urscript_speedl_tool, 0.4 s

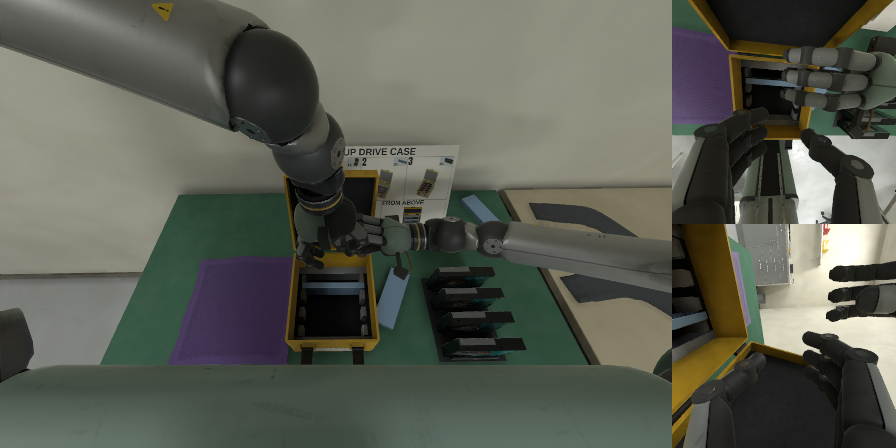R 13 469 279, -99 12 0, -12 -99 -1, 43, tips 0 -31 145, 23 30 147, 0 29 147, -23 29 147. L -4 397 216, 11 99 0, 99 -11 1, 37, tips 0 28 145, 23 -26 147, 0 -27 146, -23 -27 147. Base. Head 0 55. Camera 1504, 0 82 57, 100 0 0

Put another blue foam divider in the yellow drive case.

speedl(in_tool([0.016, -0.015, -0.099, 0.31, -0.01, 0.09]), a=5) # right
rq_move(138) # right
set_thumb([0.000, -0.024, 0.000]) # right
set_index([0.000, 0.020, 0.000]) # right
set_middle([0.000, 0.020, 0.000]) # right
set_ring([0.000, 0.022, 0.000]) # right
speedl(in_tool([0.001, 0.000, 0.000, 0.00, 0.00, 0.00]), a=5) # left
rq_move(179) # left
set_thumb([0.000, 0.000, 0.000]) # left
set_index([0.000, 0.000, 0.000]) # left
set_middle([0.000, 0.000, 0.000]) # left
set_ring([0.000, 0.000, 0.000]) # left
set_base([0.000, 0.000, 0.000])
set_head([0.00, 0.00])
